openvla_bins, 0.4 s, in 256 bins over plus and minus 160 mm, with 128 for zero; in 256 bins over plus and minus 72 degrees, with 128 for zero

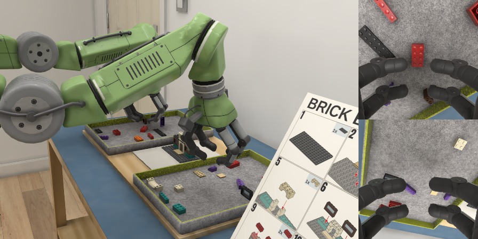R 77 79 815, 14 87 48, -79 -20 58, 24, tips 18 -20 130, 18 20 130, -18 20 131, -18 -20 131. L -105 6 1233, -2 95 31, -98 -9 20, 24, tips 18 20 130, 18 -20 131, -18 -20 131, -18 20 131. Base. Camera 425, 1 -95 -31

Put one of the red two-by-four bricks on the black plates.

128 128 128 128 128 128 49 128 128 128 128 128 128 128 128 128 128 128 128 128 141 132 127 128 127 48 128 128 128 128 128 128 128 128 128 128 128 128 128 128 128
